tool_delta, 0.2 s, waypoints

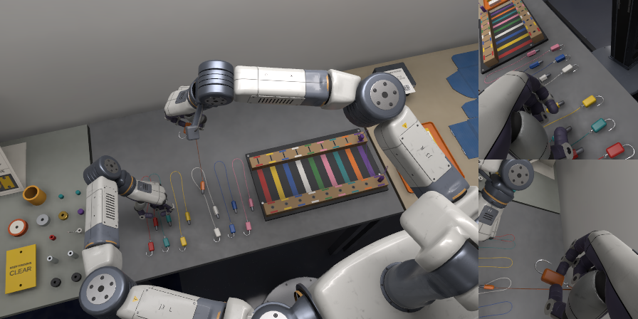R -119 761 479, 14 99 7, -94 11 32, 4, tips 18 32 107, 19 59 107, 7 44 63, -11 43 56, -22 42 51. L -238 1031 335, 2 95 -31, -98 -3 -17, 10, tips 17 -29 106, 17 -65 108, 7 -43 74, -10 -40 66, -21 -39 59. Base. Camera 1936, 0 89 45, 100 0 0

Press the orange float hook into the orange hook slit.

R483484540505495502496t500504498i501493496m500500500r500500500l501500500 L500500500500500500501t500500500i500501500m500500500l500500500 B500500500
